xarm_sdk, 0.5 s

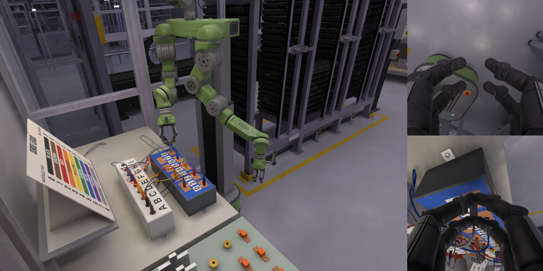R 378 190 954, 22 38 -90, -87 49 0, 0, tips 19 -5 147, 18 6 148, -18 5 146, -18 -11 147. L 3 490 669, 0 1 -100, 89 47 0, 24, tips 18 20 146, 18 -20 147, -18 -20 147, -18 20 147. Base. Camera 935 1129 1586, -56 -67 -49, -74 67 -6
right.set_servo_cartesian([378.4, 189.7, 954.2, -179.9, 25.7, -119.6])
right.set_gripper_position(0)
right.move_thumb(18.5, -4.8, 147.0)
right.move_index(18.4, 5.8, 147.6)
right.move_middle(-18.4, 5.5, 146.0)
right.move_ring(-18.4, -10.9, 147.0)
left.set_servo_cartesian([3.2, 489.9, 669.2, 179.8, -0.3, 117.7])
left.set_gripper_position(159)
left.move_thumb(18.5, 19.8, 146.5)
left.move_index(18.4, -19.7, 146.6)
left.move_middle(-18.4, -19.8, 146.6)
left.move_ring(-18.4, 19.7, 146.6)
base.move(0.0, 0.0, 0.0)

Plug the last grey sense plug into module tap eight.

right.set_servo_cartesian([378.1, 189.0, 942.6, -180.0, 25.4, -119.6])
right.move_thumb(18.5, 12.2, 138.1)
right.move_index(18.4, -19.3, 133.0)
right.move_middle(-18.4, -16.5, 134.0)
right.move_ring(-18.4, 13.1, 135.0)
left.set_servo_cartesian([3.3, 490.0, 669.3, 179.9, -0.4, 117.7])
left.set_gripper_position(157)
left.move_index(18.4, -19.6, 146.6)
left.move_middle(-18.4, -19.7, 146.5)
left.move_ring(-18.4, 19.4, 146.5)
base.move(0.1, -0.1, 0.0)
